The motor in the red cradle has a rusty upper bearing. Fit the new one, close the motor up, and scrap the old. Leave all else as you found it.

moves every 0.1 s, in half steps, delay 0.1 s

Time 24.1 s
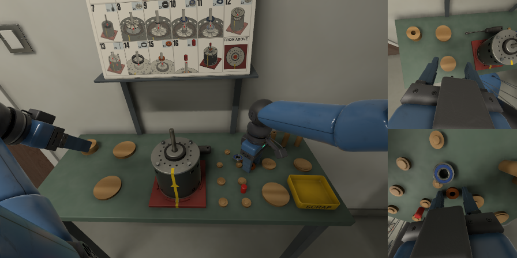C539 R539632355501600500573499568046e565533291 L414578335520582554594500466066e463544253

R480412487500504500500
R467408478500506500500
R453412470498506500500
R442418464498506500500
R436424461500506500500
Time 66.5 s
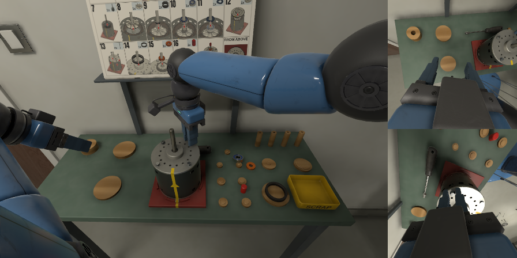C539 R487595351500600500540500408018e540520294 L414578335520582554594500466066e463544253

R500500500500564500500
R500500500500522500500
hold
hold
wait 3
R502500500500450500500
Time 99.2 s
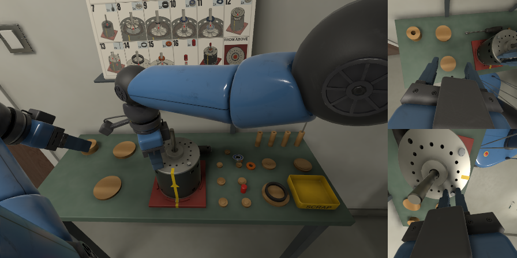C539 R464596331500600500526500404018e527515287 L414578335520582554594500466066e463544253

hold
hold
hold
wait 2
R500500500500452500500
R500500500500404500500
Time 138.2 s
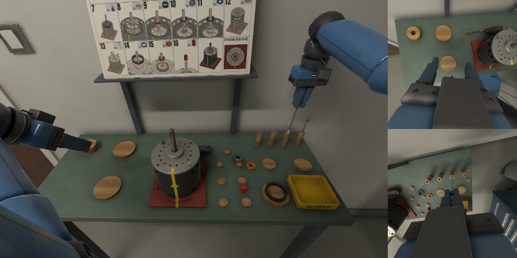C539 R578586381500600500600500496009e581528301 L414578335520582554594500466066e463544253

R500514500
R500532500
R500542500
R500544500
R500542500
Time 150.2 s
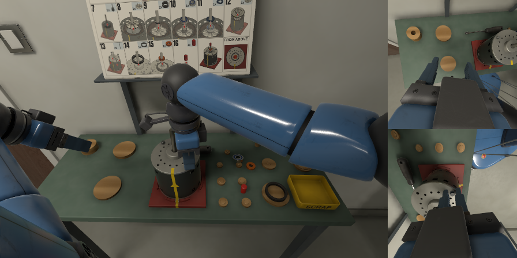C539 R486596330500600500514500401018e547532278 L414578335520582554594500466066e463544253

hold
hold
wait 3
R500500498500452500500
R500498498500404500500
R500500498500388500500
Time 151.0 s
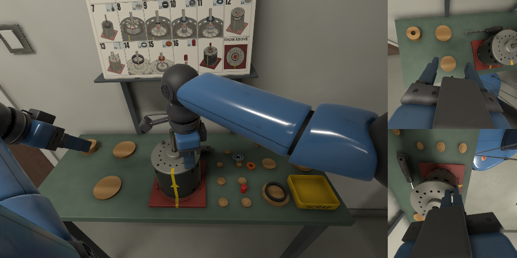C539 R486596330500600500519500402009e547532278 L414578335520582554594500466066e463544253

R500500498500386500500
R500500498500386500500
R500500498500388498500
R500498498500388498500
R500498498500386500500
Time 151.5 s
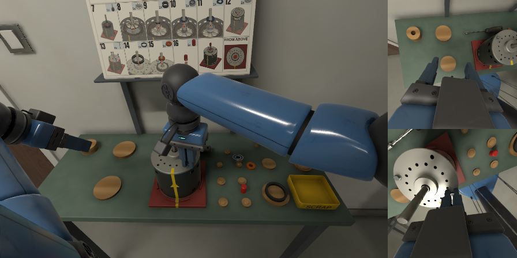C539 R486596330500600500598500481009e547532278 L414578335520582554594500466066e463544253

R500500498500386500500
R500500498500388500500
R500500498500386500500
R500500498500386498500
R500498498500386498500
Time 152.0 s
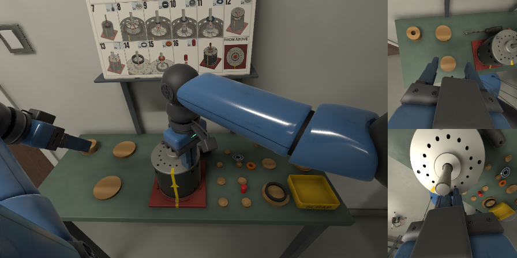C539 R486596330500600500563500578009e547532278 L414578335520582554594500466066e463544253

R500498498500388500500
R500498498500388500500
R500498498500386500500
R500498498500386500500
R500500498500388500500
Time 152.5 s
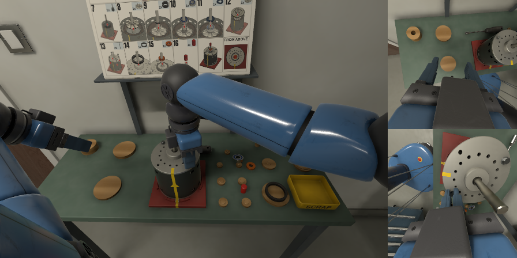C539 R486596330500600500460499591009e547532278 L414578335520582554594500466066e463544253

R500500498500386498500
R500498498500386498500
R500498498500386500500
R500498498498388500500
R500498498498388500500
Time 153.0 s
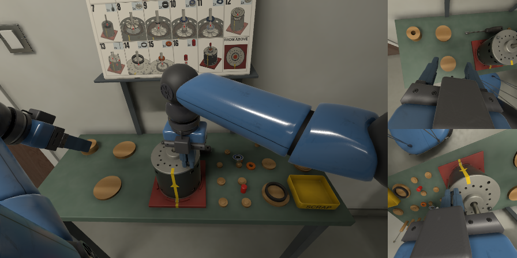C539 R486596330500600501400500506009e547532278 L414578335520582554594500466066e463544253

R500500498500394500514
R500500498500434500509
R500500498500478500500
hold
hold
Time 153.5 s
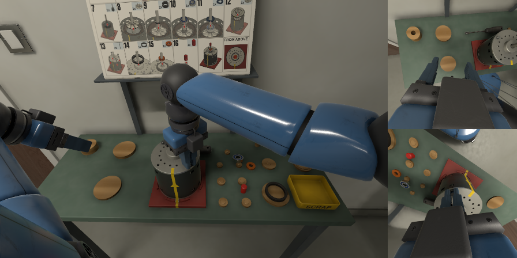C539 R486596330500600500421500439009e547532278 L414578335520582554594500466066e463544253

hold
R502498502500508500500
R502498502500548500500
R500500500500592500500
R500500500500610500500
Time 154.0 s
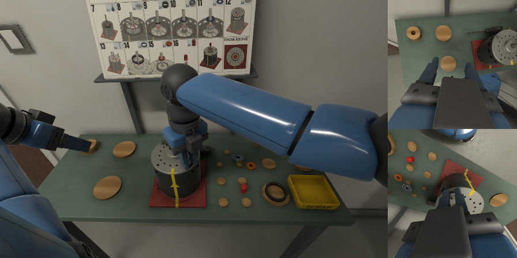C539 R486596330500600500417500445018e547532278 L414578335520582554594500466066e463544253

R500500500500612500500
R500498500500614500500
R500498500500614500500
R500500500500614500500
R500500498500614500500
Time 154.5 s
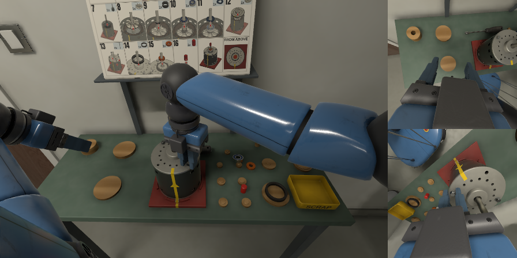C539 R486596330500600500411500545018e547532278 L414578335520582554594500466066e463544253

R500500498500614500500
R500500500500612500500
R500500500502612500500
R500498500502614500500
R502498500500614500500
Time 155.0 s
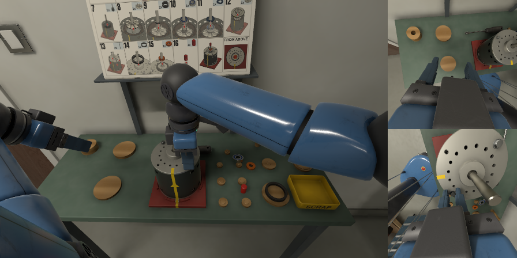C539 R486596330500600500509500600018e547532278 L414578335520582554594500466066e463544253

R502500500500612500500
R500500500500612500500
R500500500500614502500
R500500500500614502500
R500500498500614500500
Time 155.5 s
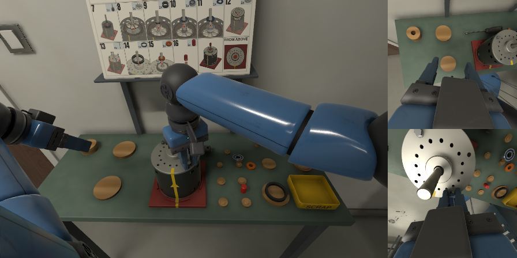C539 R486596330500600500593500538018e547532278 L414578335520582554594500466066e463544253

R500498500500614500500
R500498500500612500500
R500500500500612500500
R500500500500614500500
R500500500500614502500
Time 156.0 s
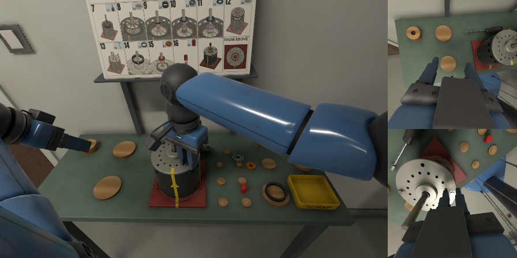C539 R486596330500600500576500435018e546532278 L414578335520582554594500466066e463544253

R500500500500604502482
R502500498500564500500
hold
R500498500500504500500
hold
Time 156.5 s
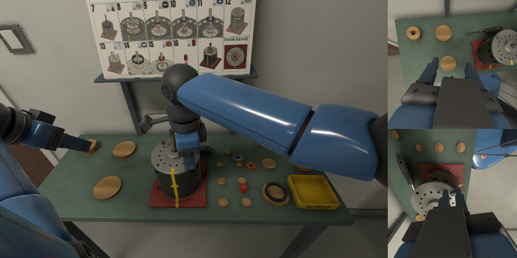C539 R486596330500600500514500401018e547532278 L414578335520582554594500466066e463544253

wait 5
R500498498
hold
hold
R500498498500450500500
R500498498500402500500
R500498498500388500500
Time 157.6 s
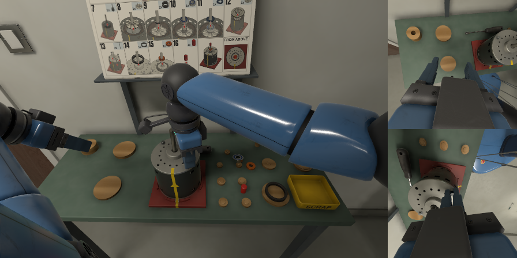C539 R486596330500600500539500408009e547532278 L414578335520582554594500466066e463544253

R500498498500388500500
R500498498500386500500
R500498498500386500500
R500498498500386500500
R500498498500386500500
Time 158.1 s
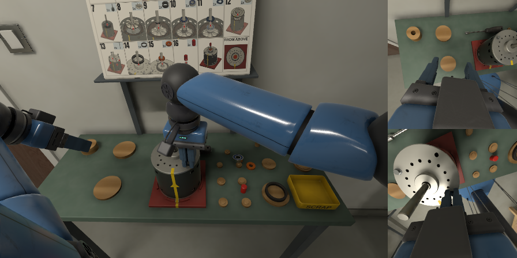C539 R486596330500600500600500491009e547532278 L414578335520582554594500466066e463544253

R500498498500386500500
R500498498500386500500
R500498498500386500500
R500498498500386500500
R500498498500388500500
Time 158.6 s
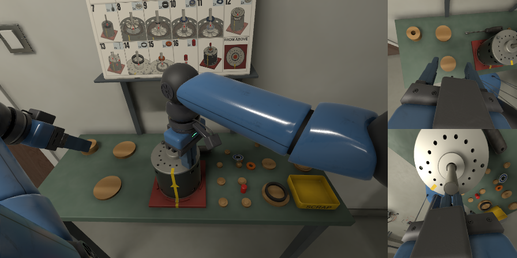C539 R486596330500600500553500585009e547532278 L414578335520582554594500466066e463544253

R500498498500388500500
R500498498500386500500
R500498498500386500500
R500498498500388500500
R500498498500388500500
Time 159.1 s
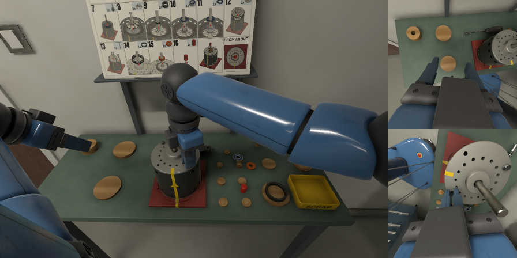C539 R486596330500600500450500586009e547532278 L414578335520582554594500466066e463544253

R500498498500386500500
R500498498500386500500
R500498498500386500500
R500498498500388500500
R500498498500388500500
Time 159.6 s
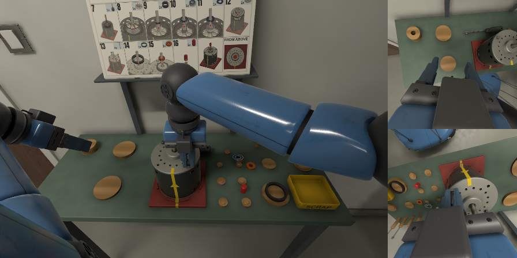C539 R486596330500600500400500495009e547532278 L414578335520582554594500466066e463544253

R500498498500394500514
R500498498500434500509
hold
hold
hold
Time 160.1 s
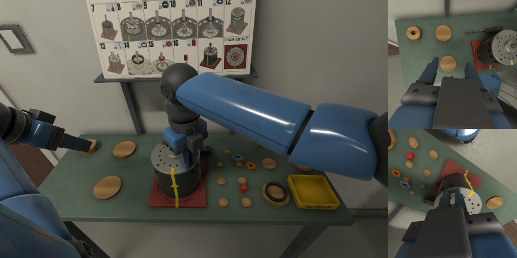C539 R486596330500600500421500438018e547532278 L414578335520582554594500466066e463544253

hold
R502500500500508500500
R502500500500548500500
R500500500500592500500
R500498500500610500500
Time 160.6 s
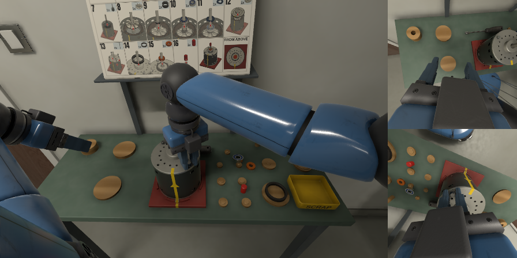C539 R486596329500600500408500461018e547532278 L414578335520582554594500466066e463544253

R500498500500612500500
R500500500500614500500
R500500500500614500500
R500500500500612500500
R500500500500612500500
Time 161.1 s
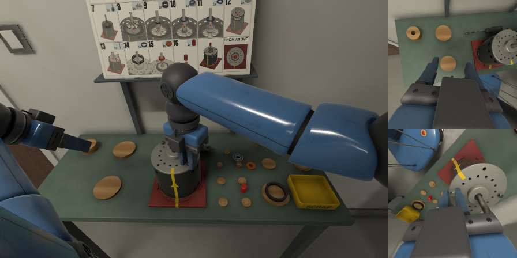C539 R486596330500600500423500563018e547532278 L414578335520582554594500466066e463544253

R500500500500614500500
R500498500500614500500
R500498500500612500500
R502500500500612500500
R502500500500614500500
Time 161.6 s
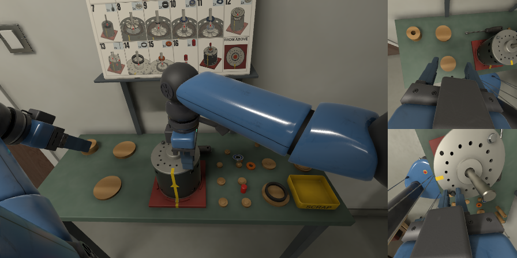C539 R486596330500600500520500598018e547532278 L414578335520582554594500466066e463544253

R500500500500614500500
R500500500500612500500
R500498498500614500500
R500498498500614500500
R500500500500612500500
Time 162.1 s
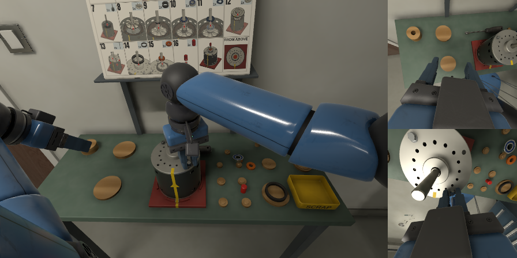C539 R486596330500600500596500527018e547532278 L414578335520582554594500466066e463544253

R500500500500612500500
R500500500500614500500
R500500500500614500500
R500498500500614500500
R500498500500614500500
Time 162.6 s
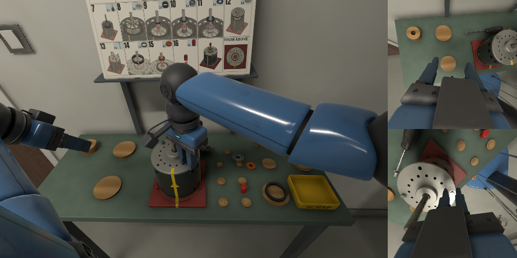C539 R486596330500600500576500435018e547532278 L414578335520582554594500466066e463544253

R500500500502604500482
R500500500502564500500
R500500500500522502500
hold
R502500498
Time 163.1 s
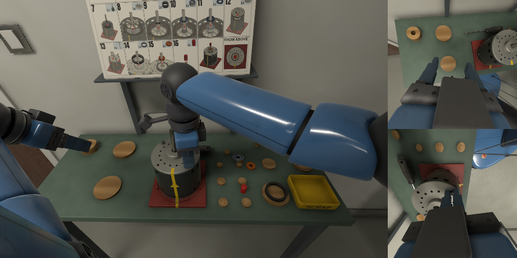C539 R485596330500600500513500401009e547532278 L414578335520582554594500466066e463544253

hold
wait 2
R502500498500452498500
R502500498500404498500
R502500498500388500500
R502500498500386500500
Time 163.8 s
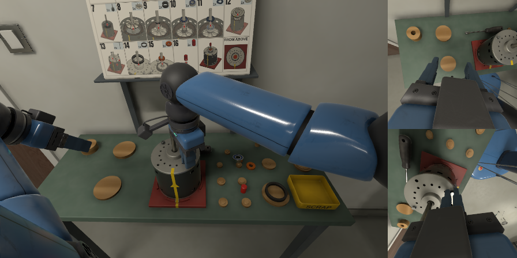C539 R485596330500600500557500418009e547532278 L414578335520582554594500466066e463544253

R502500498500386498500
R502500500500388498500
R500500500498388500500
R500500500498386500500
R500500500500386500500
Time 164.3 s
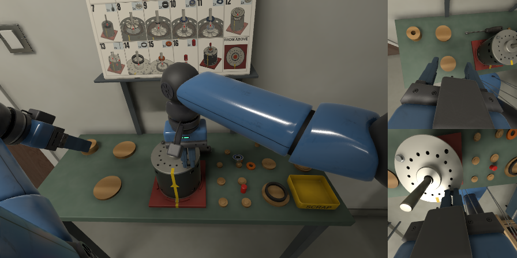C539 R486596330500600500599500513009e547532278 L414578335520582554594500466066e463544253

R500500500500388500500
R500500498500388500500
R500500498500386500500
R500500498500386500500
R500500498500386500500
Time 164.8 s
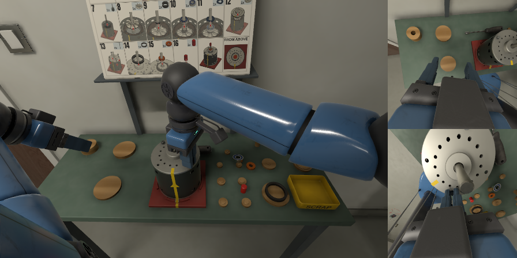C539 R486595330500600500544500590009e547532278 L414578335520582554594500466066e463544253

R498500498500386500500
R498500498500386500500
R500500498500388500500
R500500498500388500500
R499500496500386500500
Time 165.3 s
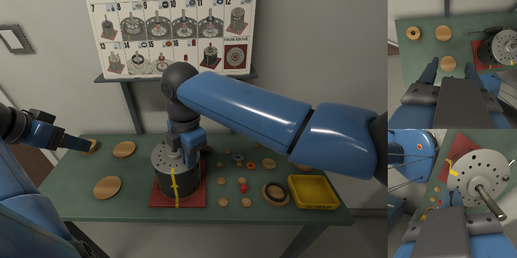C539 R486595330500600500433500574009e547532278 L414578335520582554594500466066e463544253

R499500496500386500500
R499500496500386500500
R499500496500386500500
R499500496500388500500
R499500496500394500514
